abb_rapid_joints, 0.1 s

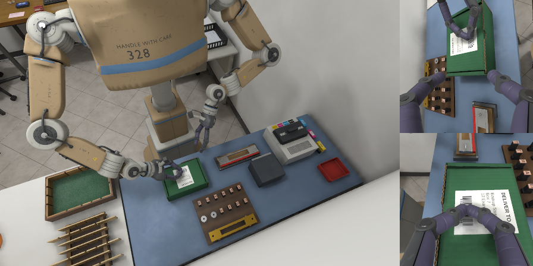R joints 52 30 -99 75 -21 11 132, 375 -66 83, 8 73 -68, 99 -11 0, 0, tips 0 -5 146, 0 6 146. L joints 37 37 -86 116 -10 -47 94, 334 47 160, 47 -53 -71, -82 5 -58, 60, tips 0 38 146, 0 -38 147. Torso joints 719. Base. Camera 712 -122 941, -47 22 -85, 42 91 0
T_ROB_R: MoveAbsJ [52.4,29.6,-98.6,74.7,-20.7,11.1,132.2], vmax, fine, tool0;
T_ROB_R: g_MoveTo 0.0;
T_ROB_R: Set_thumb [0.0,-5.3,145.5];
T_ROB_R: Set_index [0.0,5.5,146.1];
T_ROB_L: MoveAbsJ [36.6,36.5,-85.7,116.5,-9.6,-47.4,93.9], vmax, fine, tool0;
T_ROB_L: g_MoveTo 59.7;
T_ROB_L: Set_thumb [0.0,38.4,146.1];
T_ROB_L: Set_index [0.0,-37.9,146.8];
Set_torso [719.2];
Set_base [0.0,0.0,0.0];

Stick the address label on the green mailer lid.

T_ROB_R: MoveAbsJ [52.1,29.2,-98.8,73.7,-20.6,11.3,131.9], vmax, fine, tool0;
T_ROB_R: Set_thumb [0.0,11.7,136.5];
T_ROB_R: Set_index [0.0,-19.5,132.1];
T_ROB_L: MoveAbsJ [36.6,36.5,-85.7,116.4,-9.7,-47.4,93.9], vmax, fine, tool0;
T_ROB_L: g_MoveTo 60.0;
T_ROB_L: Set_thumb [0.0,38.5,146.1];
T_ROB_L: Set_index [0.0,-38.4,146.6];
